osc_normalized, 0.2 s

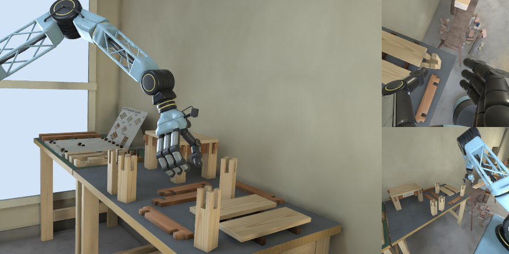R 627 -609 286, 16 -43 -89, -96 -26 -4, 78, tips 0 -52 176, 30 49 178, 0 49 178, -30 49 178. Base. Camera -71 -1464 565, 63 76 -15, 78 -63 5

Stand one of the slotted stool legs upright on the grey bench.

[0.241, -0.080, -0.069, 0.015, 0.043, -0.052, -0.04, 0.000, 0.000, 0.000, 0.000, 0.000, 0.000, 0.000, 0.000, 0.000, 0.000, 0.000, 0.000, 0.000, 0.000, 0.000]
